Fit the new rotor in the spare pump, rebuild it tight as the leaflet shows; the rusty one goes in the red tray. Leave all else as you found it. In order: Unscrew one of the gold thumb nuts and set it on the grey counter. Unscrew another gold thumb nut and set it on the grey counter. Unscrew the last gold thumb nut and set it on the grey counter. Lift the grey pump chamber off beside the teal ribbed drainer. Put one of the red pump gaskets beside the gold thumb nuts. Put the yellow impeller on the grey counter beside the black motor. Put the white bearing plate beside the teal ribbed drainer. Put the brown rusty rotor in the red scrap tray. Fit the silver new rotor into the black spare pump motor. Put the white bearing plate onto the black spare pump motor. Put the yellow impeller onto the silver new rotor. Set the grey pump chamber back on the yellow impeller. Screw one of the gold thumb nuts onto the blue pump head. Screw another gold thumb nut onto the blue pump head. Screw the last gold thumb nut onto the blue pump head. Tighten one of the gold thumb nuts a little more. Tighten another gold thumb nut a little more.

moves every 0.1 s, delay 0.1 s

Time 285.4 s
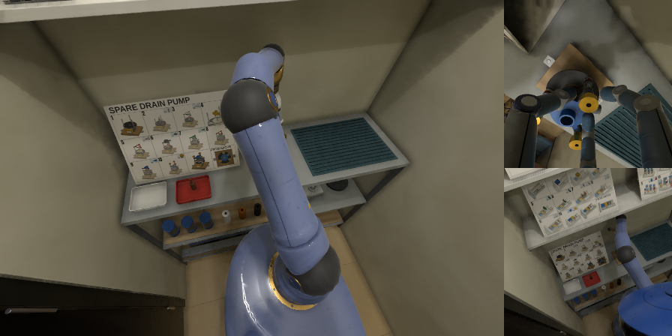C554 R513631397500600500589500546036t500474647i523513646m478513646e497553319 E489555

hold
R501500500t500503499i499499500m501499500
Rt500506499i494497500m506496500
R501500500t500505500i491495501m509495500
Rt500504500m504497500
Rt500504500i496497500m500499500
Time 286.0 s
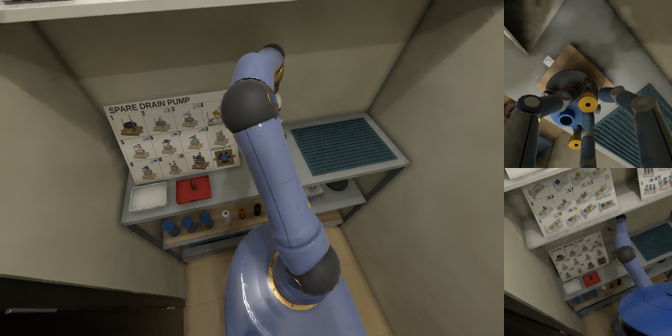C554 R513631397500600500589500545026t500479646i519511647m482511647e497553319 E489555

R500500500500503500500t500505500i499499499m499500499
R500500500500523500500t500506498i490494495m511494496
R500500500500544500500t500511494i483490490m519490490
R500499500501556500500i483491491m517491492
R500499500501558500500t500512494i481491490m517490491e483511501
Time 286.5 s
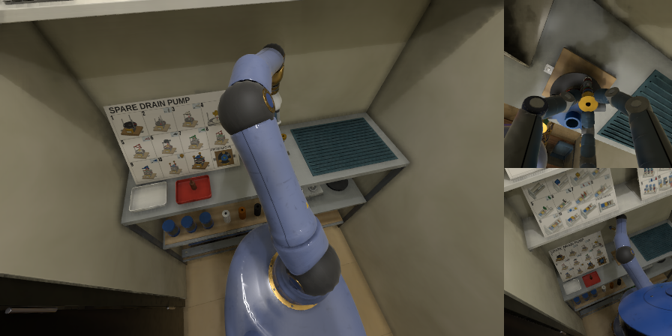C554 R513631397500600500599500516020t500482646i516508647m484509646e495554320 E489555

R500499500501558500500t500514493i478491488m518489489
R500499500501558500500t500516492i475490486m520487488
R500499500501558500500t500517491i473489484m522486486
R500499500501555500500t500515492i476491486m518487488
R500499500500535500500t500513493i477494488m515487490
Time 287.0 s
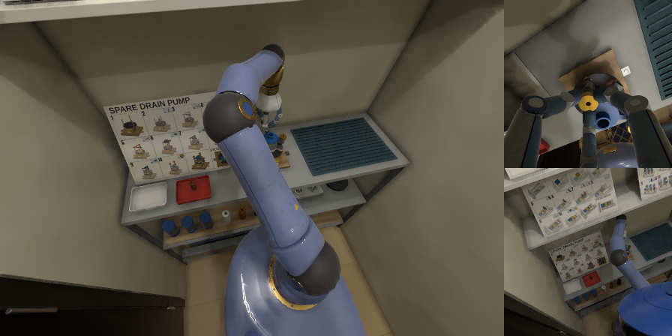C554 R513632397500600500563500422019t500482646i516506647m486511646e488560320 E489555

R499499499500514500500t500510495i478499490m512484491
Rt500511495i476499489m512483491
Rt500513494i474498487m514481489
R499499500500500500500t500511495i480494490m512486492
Rt500504498i493499497m505495497
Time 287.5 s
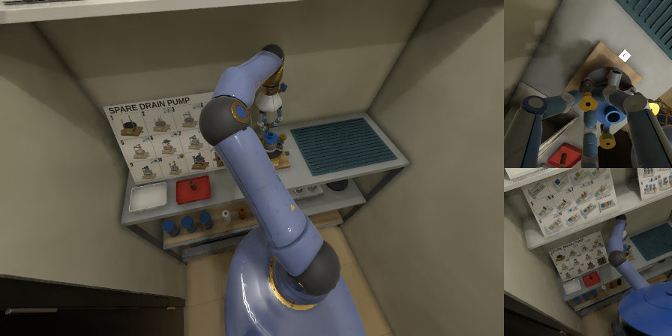C554 R513632397500600500536500407018t500483646i516504646m487511646e486562320 E489555

Rt500499500i501500500m500501500
Rt500499500i501501500m499501500
Rt500498500i501501500m498501500
R500499500t500498500i501501500m498501500
Rt500494500i505505499m494502500
Ri505507499m494501500
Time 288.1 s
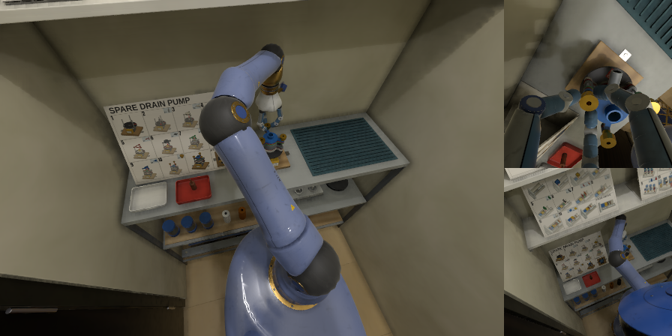C554 R513631397500600500536500407024t500480646i520505647m485513646e486562321 E489555

Ri503507499m494500500
Ri501504500m496499500
Ri499502500
Rt500499501
R500498499
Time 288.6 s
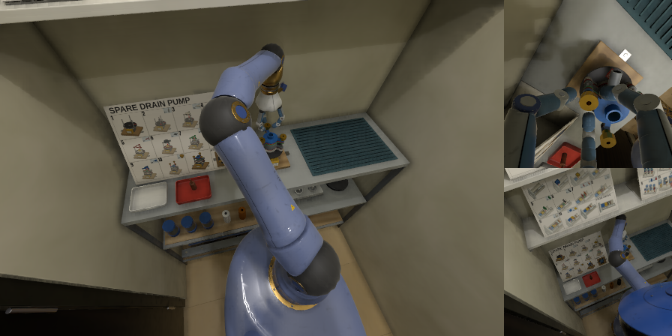C554 R513631397500600500536500407035t500475646i523512646m478513646e486562321 E489555

R500488499e500499499
R500478498500496500500e503495497
R498478493499476500500e506487490
R496484485499454500500e508479482
R493490478499443500500
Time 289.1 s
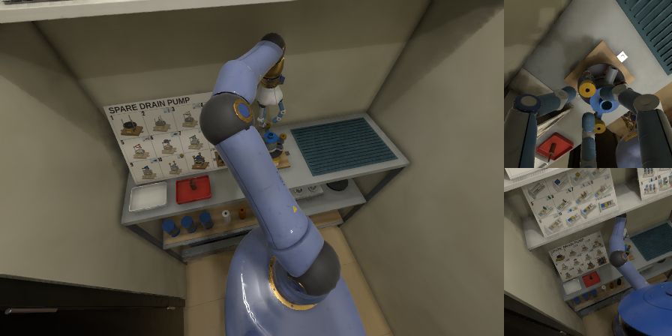C554 R512624395500600500556500417036t500474647i523513646m478513646e487559318 E489555

R492495473499440500500
R492499472499440499500
R492501471499439499500
R493505475499439499500
R494511481499443500500e516485485
